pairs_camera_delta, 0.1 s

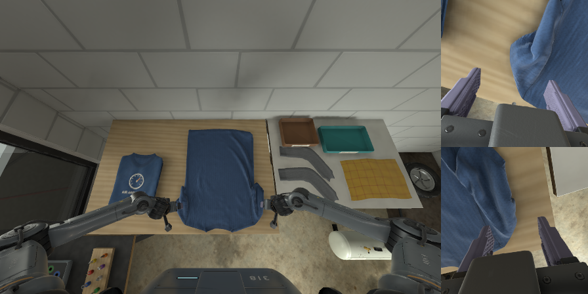R 268 325 838, 0 37 93, 99 13 -5, 65. L -268 336 835, 0 36 93, 98 -17 7, 94. Base. Head 0 69. Camera 1014, 0 -36 -93

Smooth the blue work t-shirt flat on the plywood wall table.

R: position x=-7 y=+18 z=+18 rotation rx=+0.5 ry=+2.4 rz=+6.1 grip=-11 | L: position x=+2 y=+12 z=+19 rotation rx=+0.0 ry=-3.3 rz=-8.4 grip=-40 | base forward=+0 left=+0 turn_left=+0.0
